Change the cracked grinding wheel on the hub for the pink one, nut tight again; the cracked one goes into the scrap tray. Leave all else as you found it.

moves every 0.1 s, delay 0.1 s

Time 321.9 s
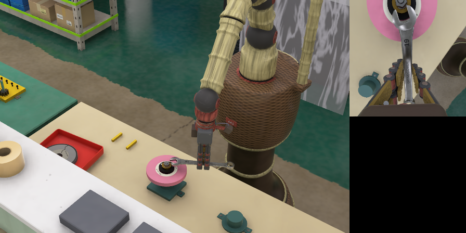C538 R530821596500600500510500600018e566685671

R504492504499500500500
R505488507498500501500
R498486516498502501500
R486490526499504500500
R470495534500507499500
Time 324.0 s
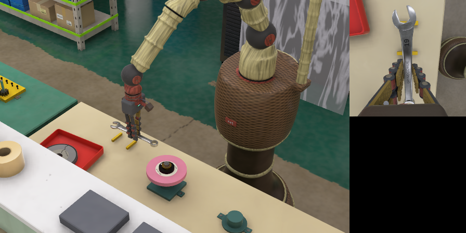C538 R464836655501600498560501580018e530694695

R480523514500504501500
R491520506
R498516501
R502509499
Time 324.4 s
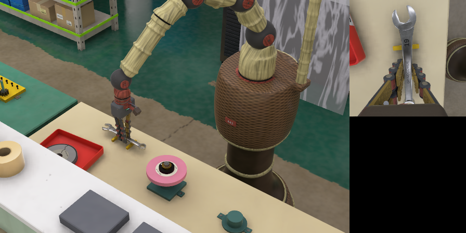C538 R454846662501600498564501576018e521702696

R502504499500500501517
R501500500500499501500
R502501501500498500500
R502501501500498500500
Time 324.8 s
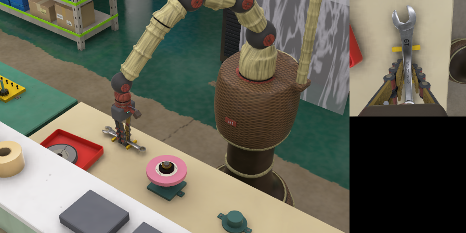C538 R454849662500600498564502577018e520703696

R501499500
hold
hold
hold
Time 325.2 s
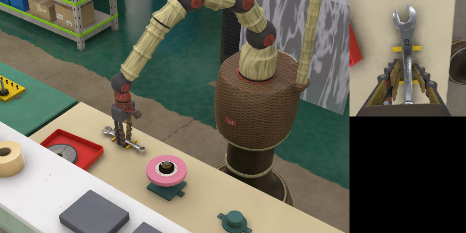C538 R454849662500600498563502578034e520704696

hold
R502490501
R502480501500499501534
R502469501499497503500
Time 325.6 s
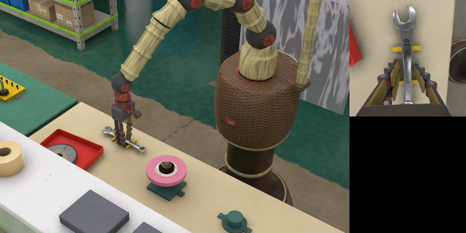C538 R454848662500600498563501578035e520703696

R504465501498495505500
R506462503497491509500
R511461505496488511500
R515461508496487513500
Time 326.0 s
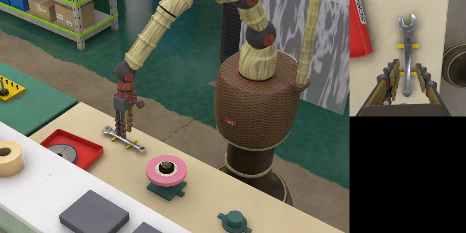C538 R455836662493600495557508582039e528693700

R518461509496487513500
R520464510497488513500
R520465510498488513500
R519466509499488513500
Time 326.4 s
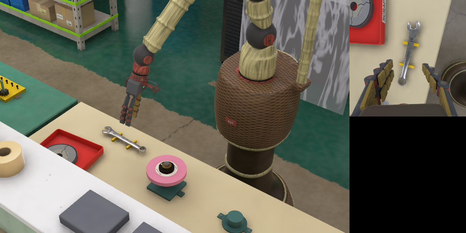C538 R462821666476596487538522590070e545679708

R518468508499489512500
R514475507499492510500
R509482505499494507500
R504490503500497503500
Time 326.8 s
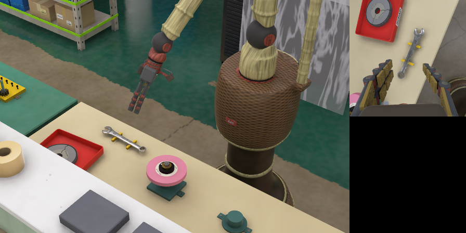C538 R469809669462590481520529594069e561671715

R501496501
hold
hold
hold
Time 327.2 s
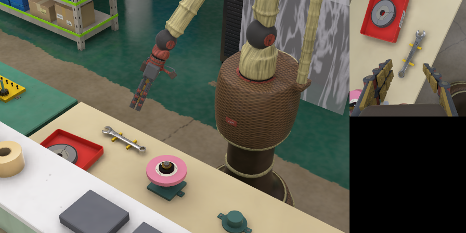C538 R469807669460589480517529594069e563670716

hold
hold
hold
hold
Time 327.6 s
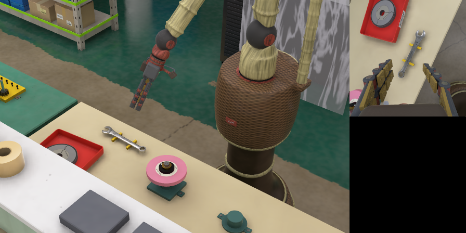C538 R469806669460589480517529594069e563670716

hold
hold
hold
hold
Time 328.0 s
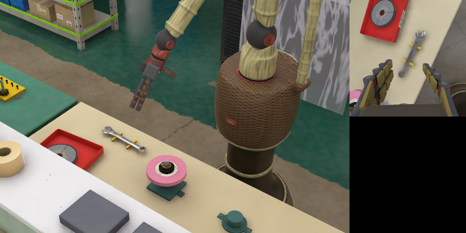C538 R469807669460589480517529594070e563670716

hold
hold
hold
hold
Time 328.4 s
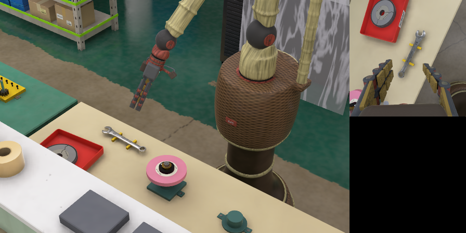C538 R469807669460589480517529594070e563670716

done
